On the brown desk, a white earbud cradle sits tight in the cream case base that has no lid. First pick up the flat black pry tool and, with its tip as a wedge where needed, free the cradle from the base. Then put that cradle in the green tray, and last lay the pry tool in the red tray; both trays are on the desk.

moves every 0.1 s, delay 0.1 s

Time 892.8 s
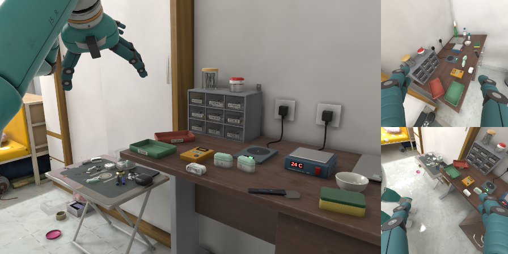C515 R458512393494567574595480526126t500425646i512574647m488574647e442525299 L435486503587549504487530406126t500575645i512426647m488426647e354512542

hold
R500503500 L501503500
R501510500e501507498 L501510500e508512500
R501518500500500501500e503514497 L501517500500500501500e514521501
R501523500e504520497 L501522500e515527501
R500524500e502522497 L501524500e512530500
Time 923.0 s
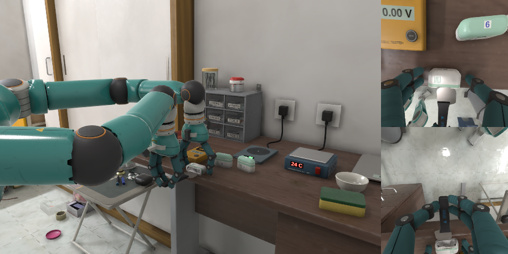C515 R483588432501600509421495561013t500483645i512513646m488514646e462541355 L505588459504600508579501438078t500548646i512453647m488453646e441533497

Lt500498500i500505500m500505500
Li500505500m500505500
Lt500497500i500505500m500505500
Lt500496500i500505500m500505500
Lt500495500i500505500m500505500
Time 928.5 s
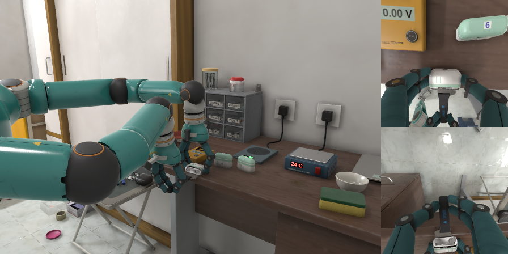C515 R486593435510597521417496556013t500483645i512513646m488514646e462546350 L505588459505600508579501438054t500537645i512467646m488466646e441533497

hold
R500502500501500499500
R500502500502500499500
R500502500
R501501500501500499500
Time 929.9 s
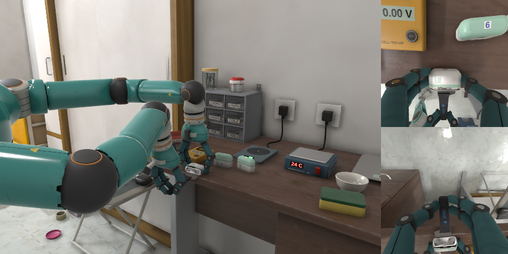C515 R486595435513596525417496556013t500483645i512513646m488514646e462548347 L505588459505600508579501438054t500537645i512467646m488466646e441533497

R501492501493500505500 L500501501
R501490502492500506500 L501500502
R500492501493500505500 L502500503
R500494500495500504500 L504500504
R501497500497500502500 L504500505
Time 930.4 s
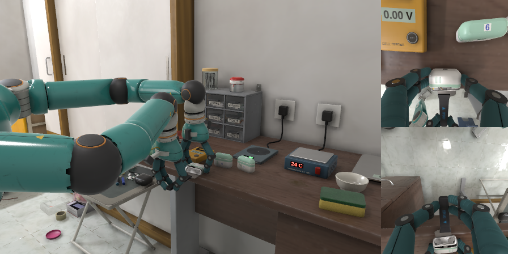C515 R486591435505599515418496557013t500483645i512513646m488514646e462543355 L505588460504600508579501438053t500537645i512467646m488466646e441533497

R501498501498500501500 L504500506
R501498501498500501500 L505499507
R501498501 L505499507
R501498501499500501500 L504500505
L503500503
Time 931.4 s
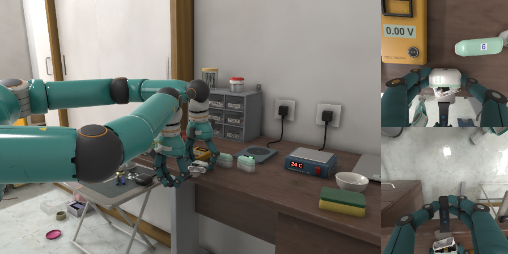C515 R487590435502599510418496557013t500483645i512513646m488514646e461541359 L509587464504600508579501438054t500537645i512467646m488466646e441533496

hold
R500501500 L499499499505499496500
R500502500 L498499498510499493500
L498498497512499492500
L498498497511498492500
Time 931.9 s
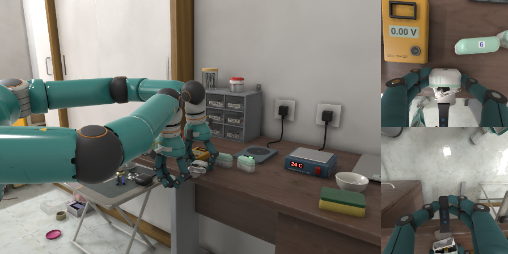C515 R487590435502599510418496557013t500483645i512513646m488514646e461541359 L508587464511598517579502439053t500537645i512467646m488466646e441532497

L499500499507497495500
L501500502503495499500
L502500503500494500500
L502500502500495500500
L502500503500495500500
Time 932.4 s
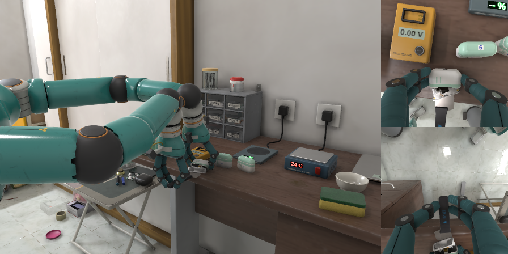C515 R487590435502599510418496557013t500483645i512513646m488514646e461541359 L509587465515595527584502446053t500537645i512467646m488466646e441531495

L502500502500495500500
L501500501500496500500
hold
L500500501500500500500
hold
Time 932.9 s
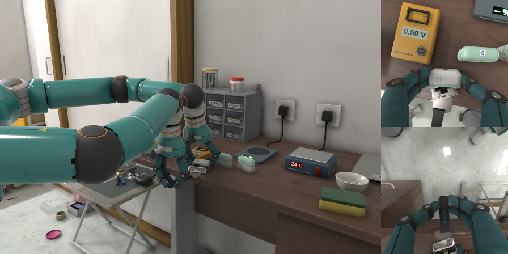C515 R487590435502599510418496557013t500483645i512513646m488514646e461541359 L509587465513595528587502451053t500537645i512467646m488466646e442532494

L500500500
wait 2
L501500500500498500500
L501500500500496500500
L500500500500496500500
L500500501500496500500
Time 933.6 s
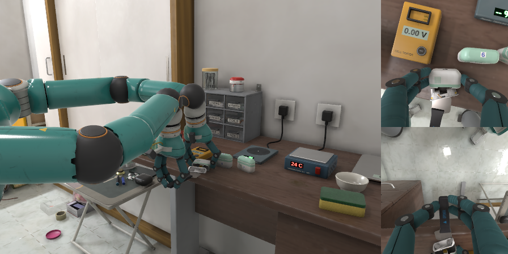C515 R487590435502599510418496557013t500483645i512513646m488514646e461541359 L509587465513595528589502454053t500537645i512467646m488466646e442532493

L501500501500496500500
L501500500500496500500
L501500500500496500500
L501500500500495500500
L501500500500495500500
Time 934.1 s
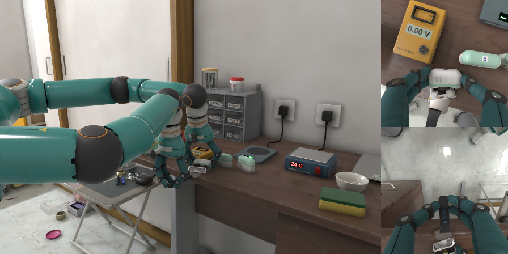C515 R487590435502599510418496557013t500483645i512513646m488514646e461541359 L510587466510595529592502462053t500537645i512467646m488466646e443532492

L500500501500496500500
L500500501497498501500
L501500502494499502500
L501501502493500502500
L501501502493500502500
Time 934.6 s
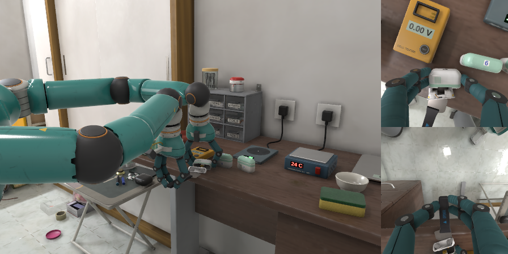C515 R487590435502599510418496557013t500483645i512513646m488514646e461541359 L510587466507597524594502466053t500537645i512467646m488466646e443532492

L501500502493500502500
L500501502493500502500
L500501502493500503500
L501501502493500502500
hold
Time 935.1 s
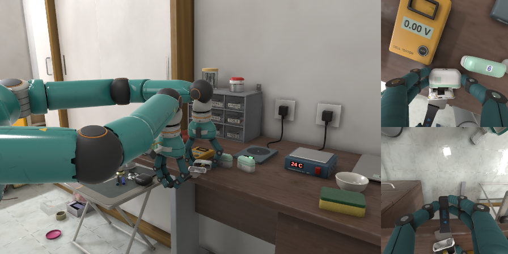C515 R487590435502599510418496557013t500483645i512513646m488514646e461541359 L510587467502599511594502466053t500537645i512467646m488466646e442533494

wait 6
Lt500485498i500512498m500513498
Lt500499500i500501500m500501500
Lt500501500i500499500m500499500
Rm500479491 Lt500502500i500497500m500497500
Lt500503500i500497500m500496500
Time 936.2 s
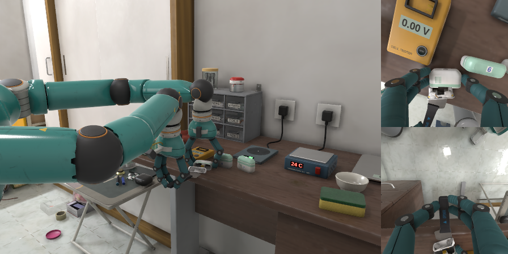C515 R487590435502599510418496557013t500483645i512513646m488514646e461541359 L510587467502600509594501466058t500540645i512465647m488464647e442534494

Lt500506500i500492500m500493500
Lt500505500
Lt500502500
hold
hold
L500496500500500501500
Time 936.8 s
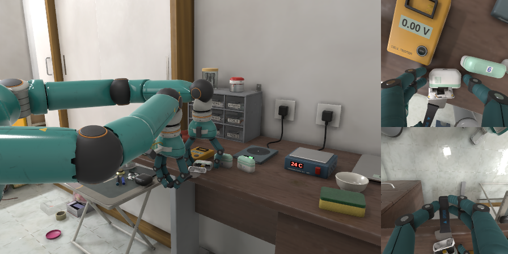C515 R487590435502599510418496557013t500483645i512513646m488514646e461541359 L510587467502600509594501466070t500545645i512457647m488457647e442534494

L500488500
L499485498498498501500
L497488495496494501500
L495494491494490502500
L494497488491487503500
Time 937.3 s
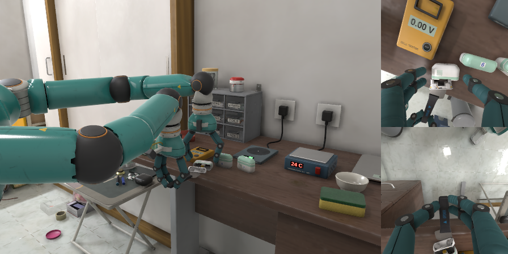C515 R487590435502599510418496557013t500483645i512513646m488514646e461541359 L509582465500600505596501472070t500545645i512457647m488457647e442531494

L494500487490486503500
L494500488490486503500
L495500490492489503500
hold
hold
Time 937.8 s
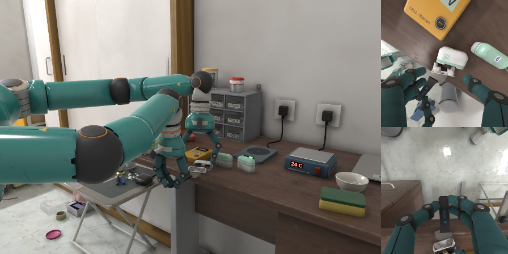C515 R487590435502599510418496557013t500483645i512513646m488514646e461541359 L506581459496599488600504494070t500545645i512457647m488457647e441533495

L499500500500500500500
hold
L500500500
hold
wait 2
L500506500t500498500i500502500m500502500
